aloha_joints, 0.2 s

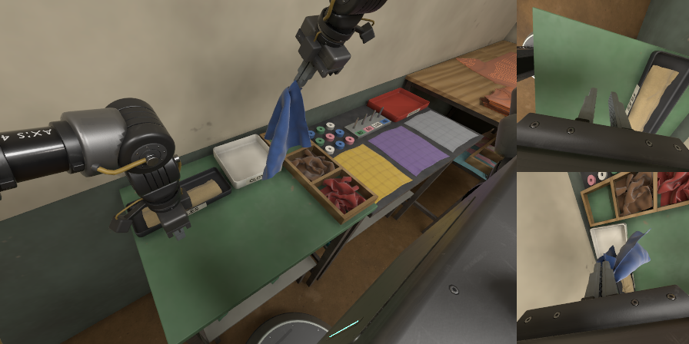R joints 144 32 -117 119 -69 16 88, 518 -234 361, 42 -1 -91, -90 8 -42, 2. L joints 107 21 -111 113 -71 8 89, 473 148 117, 0 0 -100, 100 -3 0, 22. Torso joints 755. Base. Camera 161 175 615, 52 -43 -74, -60 -80 5
[1.861, 0.364, -1.931, 1.975, -1.234, 0.148, 1.553, 0.20, 2.511, 0.559, -2.045, 2.073, -1.211, 0.279, 1.538, 0.02, 0.755, 0.000, 0.000, 0.000]

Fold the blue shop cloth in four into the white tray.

[1.861, 0.364, -1.932, 1.974, -1.234, 0.148, 1.553, 0.20, 2.511, 0.562, -2.045, 2.072, -1.210, 0.279, 1.535, 0.03, 0.755, 0.000, 0.000, 0.000]
